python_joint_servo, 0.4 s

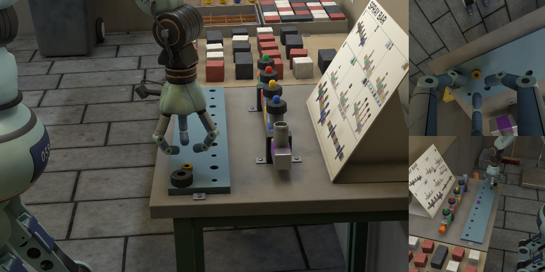R joints 24 27 113 6 34 -64, 400 -184 61, 0 0 -100, 82 57 0, 32, tips 0 -24 133, 21 12 133, -21 12 133. Torso joints 282. Base. Camera 447 -1407 647, -1 91 -41, 100 -1 -4
arm.servo_j([0.417, 0.465, 1.971, 0.103, 0.587, -1.112])
arm.gripper.move(0.032)
arm.move_thumb(0.000, -0.024, 0.133)
arm.move_index(0.021, 0.012, 0.133)
arm.move_middle(-0.021, 0.012, 0.133)
torso.move(0.282)
base.move(0.000, 0.000, 0.000)

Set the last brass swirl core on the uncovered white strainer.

arm.servo_j([0.416, 0.485, 1.969, 0.104, 0.569, -1.112])
arm.move_index(0.021, 0.012, 0.132)
arm.move_middle(-0.021, 0.011, 0.133)
